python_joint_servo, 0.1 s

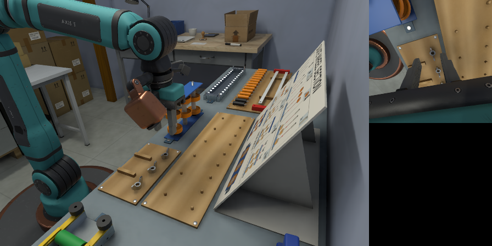R joints -4 -8 109 0 78 100, 574 41 87, 0 1 -100, 100 -10 0, 38. Camera 869 -404 397, -41 77 -49, 90 43 -6
arm.servo_j([-0.077, -0.133, 1.907, 0.007, 1.363, 1.746])
arm.gripper.move(0.038)

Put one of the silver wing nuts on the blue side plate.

arm.servo_j([-0.054, -0.129, 1.949, -0.003, 1.313, 1.985])
